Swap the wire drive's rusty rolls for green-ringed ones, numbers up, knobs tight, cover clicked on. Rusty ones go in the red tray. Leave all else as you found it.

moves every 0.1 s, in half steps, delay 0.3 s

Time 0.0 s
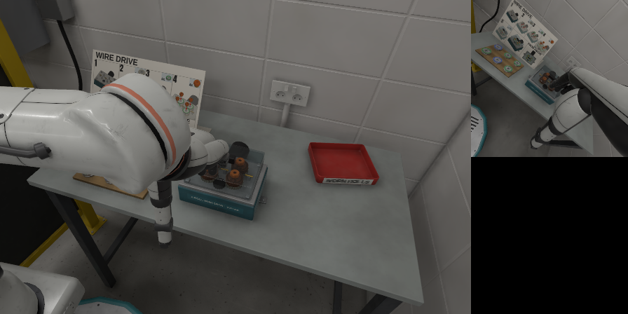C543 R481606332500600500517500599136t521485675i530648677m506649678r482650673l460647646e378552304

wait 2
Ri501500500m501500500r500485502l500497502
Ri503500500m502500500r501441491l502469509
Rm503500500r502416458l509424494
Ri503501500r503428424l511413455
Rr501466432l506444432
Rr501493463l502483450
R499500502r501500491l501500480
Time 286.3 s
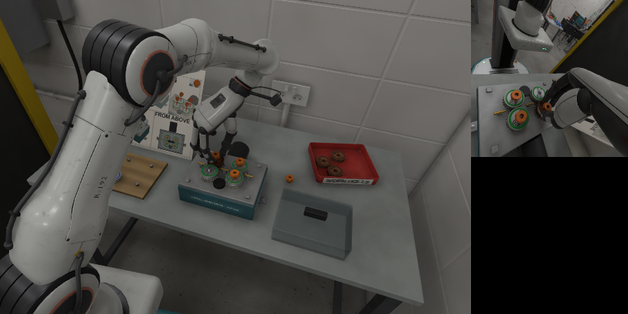C543 R493646407500600500411500454018t522546677i534585679m508585678r486557590l470557581e467549345

R498498499500392500500t501513497i499493498m500494498r500501496l500500497
R498498499498390499500t501514496i498493497r500501496l500501497
R498498499498388496500r499501496l500501497
R498498499498386496500l500501497
R498498499497388497500r499502498l500501498
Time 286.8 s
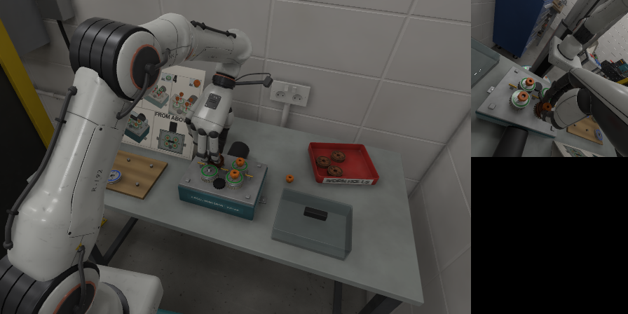C543 R493646407499600502467501406017t521545677i534584678m509585678r486557584l470558576e461550349

R498498499498390499500
R500498497500388497500
R500496497501390498500r500502499
R500496497501392498500
R500498497501396498500
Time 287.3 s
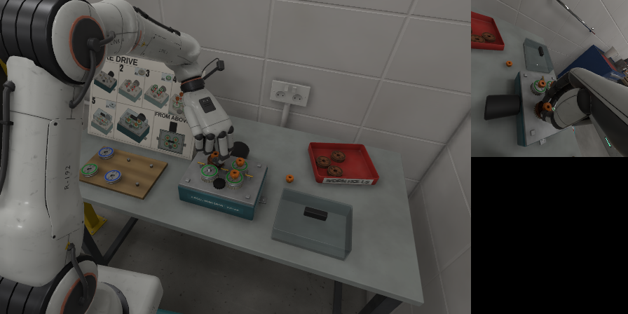C543 R493646407499600500567501426017t521546676i533584678m509585678r486559580l469560573e446539339

R500498497501400498500
R500498497503404500500
R498498496504418501500
R498498496504428501500
R500498497503436500500
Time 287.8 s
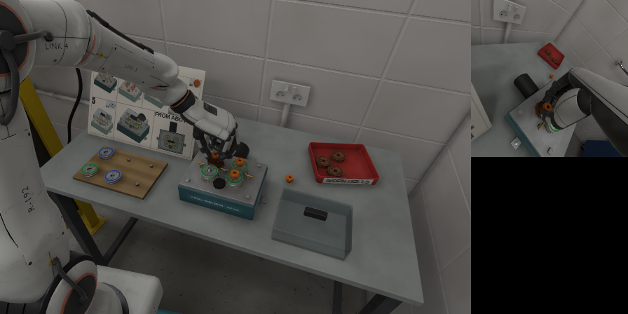C543 R492646407500600498599500517017t522545677i533584678m509584678r486561580l469560572e440529314

R500498497503448500500
R500498497503458503500
R500498497503466503500
R500498497503470500500
R500498497502474501500
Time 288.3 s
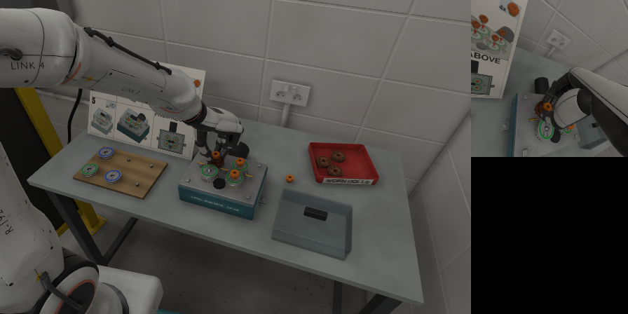C543 R492646407501600499571501571017t522546676i534584678m509585678r486561580l469560572e438526301

R501498498502476501500
R501498498502478501500
R500498497502478501500
R501498498502476501500
R501498498502474501500
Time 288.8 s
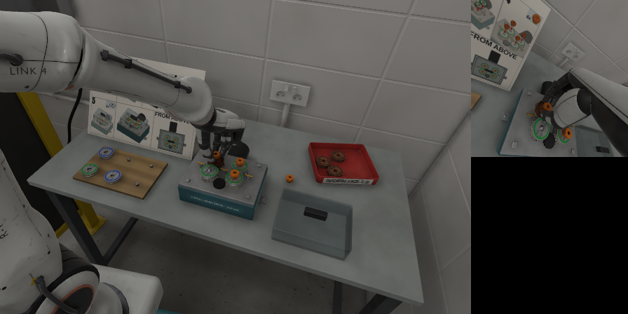C543 R492646406501600499549500587017t522546676i534585678m509585678r486561580l469560572e438526300

R501498498500472503500
R501498498500466503500t499513497i499492498m500494497
R500498500502462501500
R500498500502456501500
R501498498500448503500
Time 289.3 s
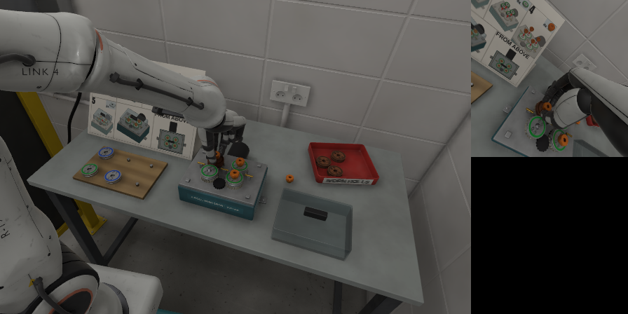C543 R492646406501600499524501597017t522546676i534585678m509585678r486561580l469560572e440527301

R501498498500442503500
R501500498500430503500
R501500498500418503500
R500498500499408504500
R500498500499398504500
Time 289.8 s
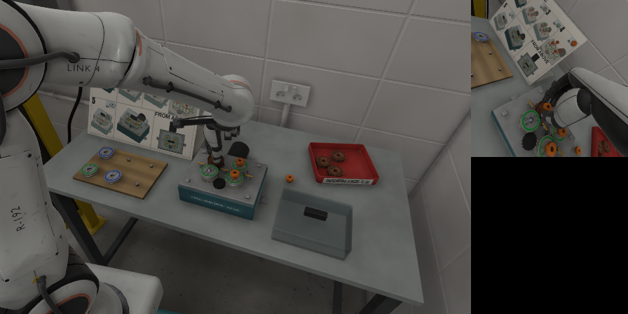C543 R492646406502600500475501597017t520546677i534584678m509585678r486561580l469560572e446528308

R500500500497396503500t502514496
R500500500497394503500
R500498500496420505500
R500500500495464503500
hold
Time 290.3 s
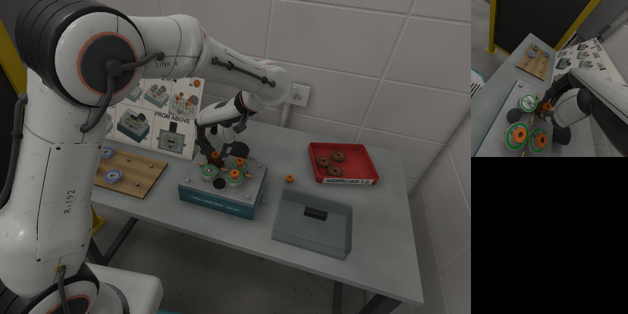C543 R492646406502600502407501537017t521546677i534584678m509585678r486561580l469560572e462536325

hold
R498498499t501510497i499495498m500495498
R498496499500510500500t500503499i500498499m500498499
R498490499500542500500t500499500i500501500m500501500
R498484499500574500500t500499500i500501500
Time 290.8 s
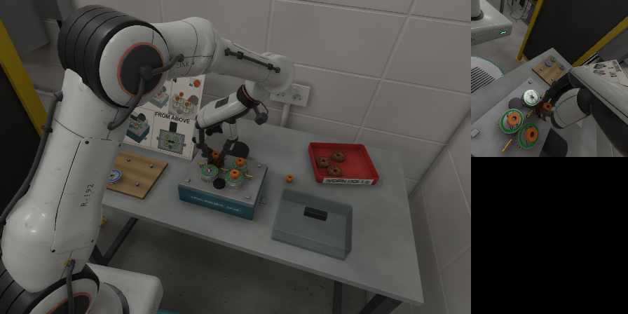C543 R493646406500600500401500512017t521546677i534584678m509585678r486561580l469560572e467542334

R498484499501592498500t500499500i500502500m500502500
R498490496503602497500t501498500i500503500m500503500
R498494496504602498500t501496500i500506500m500505500r500499502l500499502
R498496496504598498500t500497500i499505500r500496505l500500504
R500498497503586497500t500499500r500497509l500498505
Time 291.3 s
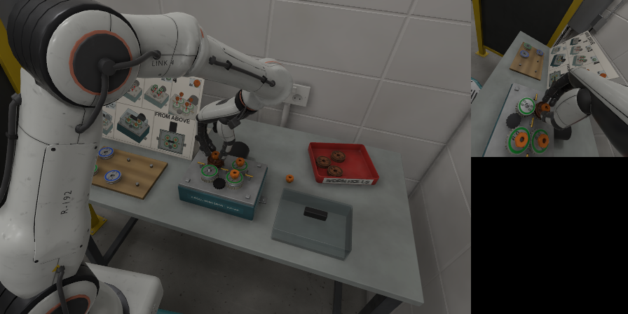C543 R492644407500600498423501564022t521543677i535586678m509587678r486561580l469560572e461536324

R500496497504574495500r500500506l501497508
R498496499504564495500r500500504
R497498497501554496500r500500503l500500504
R498498499500546497500r500500503l501500503
R500496500503540497500r500500503
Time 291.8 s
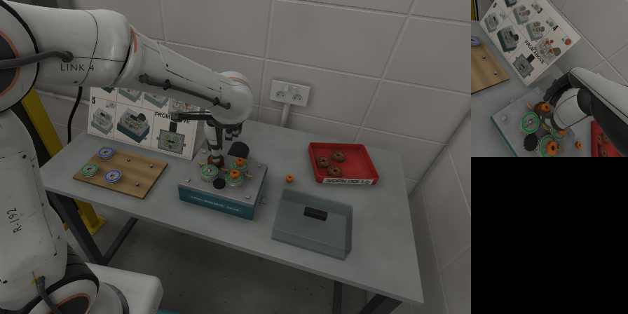C543 R492644407499600499496501600029t521541677i534591678m509591678r486558588l469556580e445528306

R500498500501534496500r500500503
R498498499500530497500l500499501
R498498499501528498500r500499502
R500498500500526497500
R500500500498524499500r500500501
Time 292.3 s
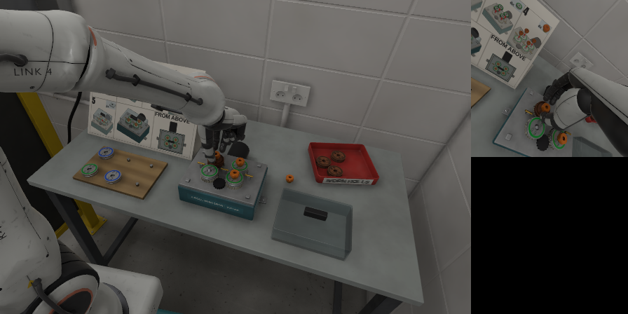C543 R492644406499600500535500594029t521541677i534591678m509591678r486558592l470556584e439526300

R500500500498524499500
R500500497498526499500
R500498497498528499500
R501498498498534499500
R500498500500538497500
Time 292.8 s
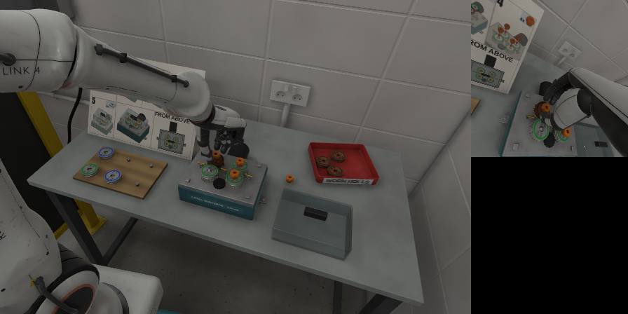C543 R492644407499600500558500582029t521541677i534591678m509591678r486557594l469555585e437526298

R500500500500548497500
R500500500498560499500
R502500501498570499500
R502500501498582499500
R500500500498590499500
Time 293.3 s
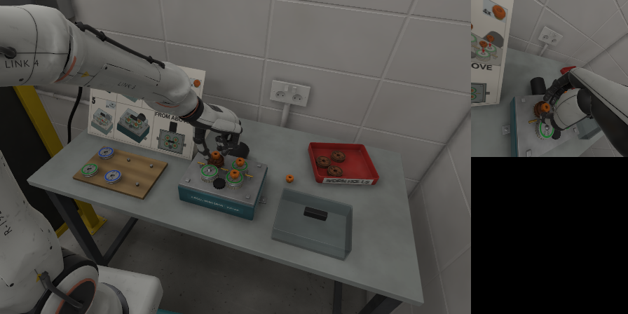C543 R492644406500600500585500553029t521541677i534591678m509591678r486557594l469555585e437526300

R498500499497596500500
R498502499496604502500
R498504499496606502500
R498504499496608502500
R498504499496610502500
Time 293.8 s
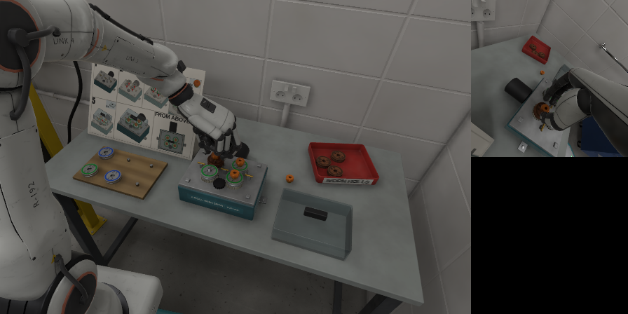C543 R493643407500600502596500472029t521541677i534591678m509591678r486557594l469555585e440530318

R498504499497612503500
R498504499499612504500
R498502499500612503500
R498502499500610503500
R498500496502610504500
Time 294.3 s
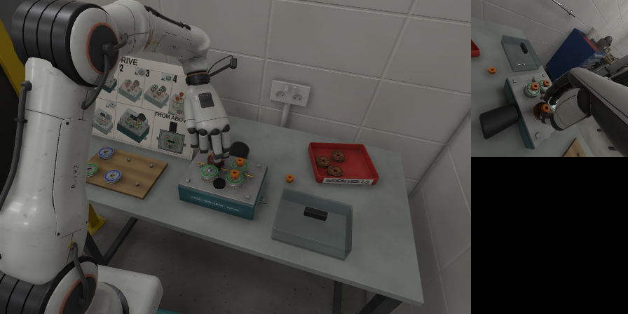C543 R493643407502600501523500403029t521541677i534591678m509591678r486557594l469555585e449542343

R500504497502608504500
R500512497503602503500
R498512499505582504500
R498504499505542504500
hold
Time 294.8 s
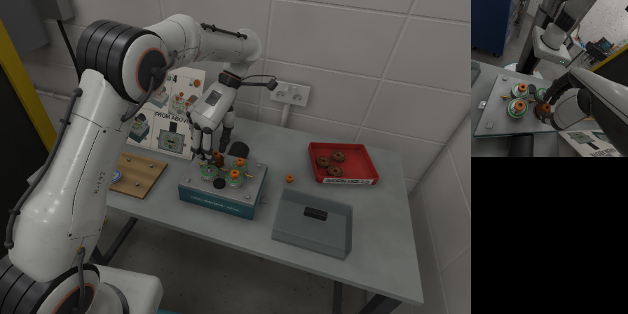C543 R493645406502600498427500432029t521541677i534591678m509591678r486557594l469555585e463551348

hold
hold
Rt500506500i500495500m500495500
hold
Rt500506500i500495500m500495500
